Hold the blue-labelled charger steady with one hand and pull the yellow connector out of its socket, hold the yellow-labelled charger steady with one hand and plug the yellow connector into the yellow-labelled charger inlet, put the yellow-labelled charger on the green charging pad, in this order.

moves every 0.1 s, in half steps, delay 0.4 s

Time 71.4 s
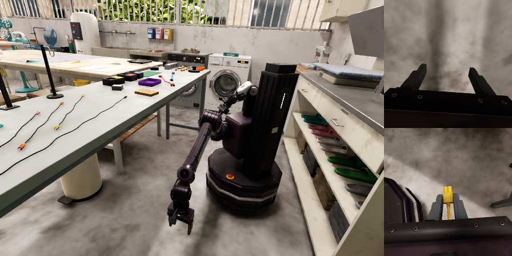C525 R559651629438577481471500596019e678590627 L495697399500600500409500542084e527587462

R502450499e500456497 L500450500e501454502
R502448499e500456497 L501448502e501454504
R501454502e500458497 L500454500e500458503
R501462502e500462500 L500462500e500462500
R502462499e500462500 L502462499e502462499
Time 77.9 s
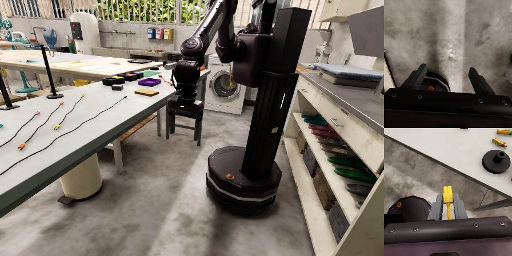C525 R559528629438577481471500596019e678468627 L495574399500600500409500542084e527464463

R502460499e500460500 L503460500e500460500
R503460500e500460500 L503460500e500460500
R503458500e500460500 L502458499e500460500
R503458500e500460500 L500458500e500460500
R503460500e500460500 L500460500e499462498
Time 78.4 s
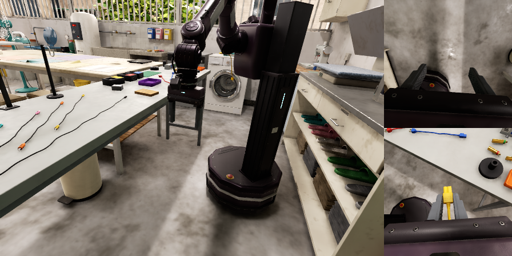C525 R559516629438577481471500596019e678456627 L495563399500600500409500542084e527453463

R502462499e500460500 L503460500e499462498
R502462499e500460500 L503462500e499462498
R503466500e498462501 L503466500e498464497
R503472500e500466503 L502474499e498470497
R502480499e498474501 L502480499e498478497
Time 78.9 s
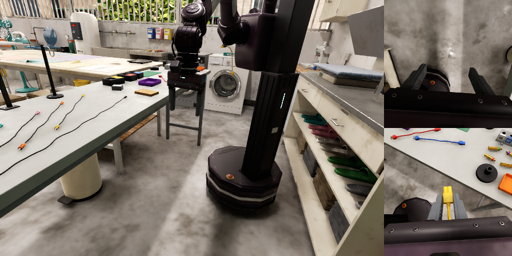C525 R559505629438577481471500596019e678445627 L495552399500600500409500542084e527442463

R502486499e500484500 L503486500e500486500
Re502494499 L503492500e500494500
Le500498500
R503496500 L502496499
hold
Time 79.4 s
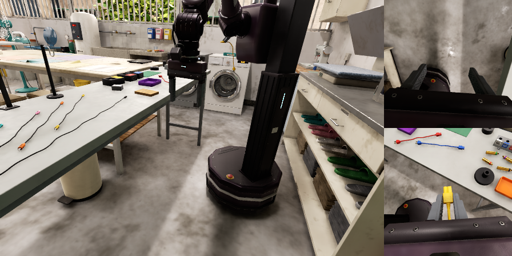C525 R559499629439577481471500596019e678437627 L495545399500600500409500542084e527435462

hold
hold
hold
hold
R500498497 L500498503
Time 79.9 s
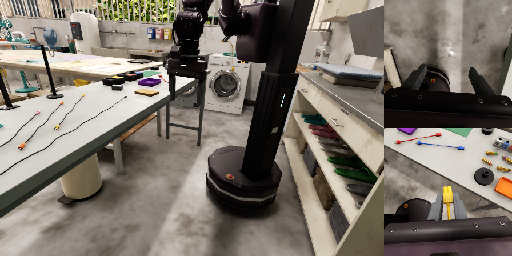C525 R559499629438577481471500596019e678437627 L495545399500600500409500542084e527434462

R488498487 L486496515
R473498478 L468494534
R463500471 L445494557
R459500469 L429494576
R457498467 L423492583
